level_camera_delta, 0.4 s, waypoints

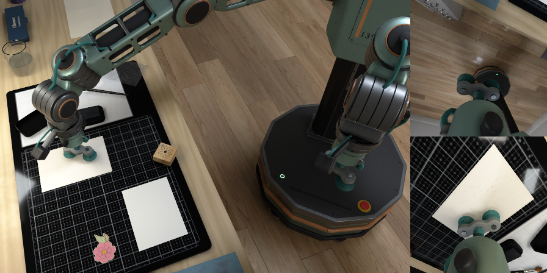R -292 770 520, 0 100 1, -99 0 17, 40. L 236 597 364, -1 100 0, -47 -1 88, 40. Camera 784, 0 80 60, 100 0 0

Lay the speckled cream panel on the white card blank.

R500510500500500500460 L501499499
